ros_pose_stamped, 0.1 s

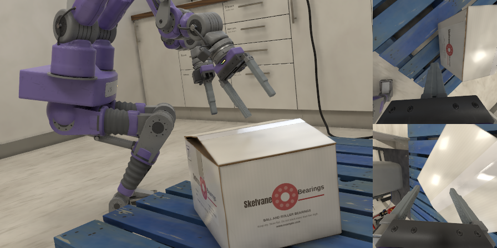R 465 -650 475, 43 -38 -82, -61 55 -57, 80. L 365 -331 417, 9 -36 -93, 21 -90 37, 0. Camera 337 -1705 641, -4 98 -18, 99 2 -13
right_pose: {position: {x: 0.4648, y: -0.6504, z: 0.4748}, orientation: {x: -0.386, y: 0.872, z: -0.274, w: 0.123}}
right_gripper: {position: 0.0800}
left_pose: {position: {x: 0.3653, y: -0.3309, z: 0.4172}, orientation: {x: 0.976, y: 0.110, z: 0.022, w: 0.188}}
left_gripper: {position: 0.0000}

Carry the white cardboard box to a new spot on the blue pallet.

right_pose: {position: {x: 0.4652, y: -0.6507, z: 0.4713}, orientation: {x: -0.386, y: 0.872, z: -0.274, w: 0.123}}
left_pose: {position: {x: 0.3656, y: -0.3305, z: 0.4172}, orientation: {x: 0.976, y: 0.110, z: 0.022, w: 0.188}}
left_gripper: {position: 0.0002}
